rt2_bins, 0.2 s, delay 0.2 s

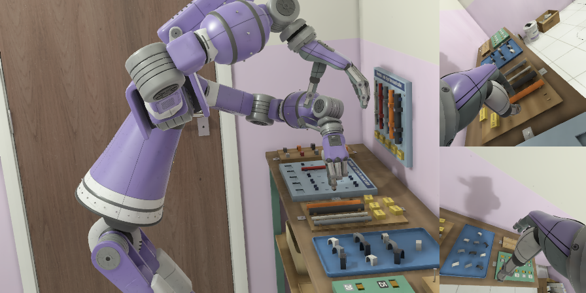R 422 -414 360, 0 0 -100, 96 -29 0, 96, tips 15 -12 123, 21 106 124, 4 106 125, -13 107 122. L 482 -29 51, 0 0 -100, 0 100 0, 14, tips 15 -27 124, 15 -67 125, 7 -44 75, -10 -40 66. Base. Camera 154 -1756 626, 1 97 -25, 100 -3 -8

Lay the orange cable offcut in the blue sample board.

0 128 128 128 128 128 128 0 128 128 128 128 128 128 128 128 128 128 128 128 127 125 122 128 128 128 220 128 128 128 128 128 128 128 128 128 128 128 128 128 128 128
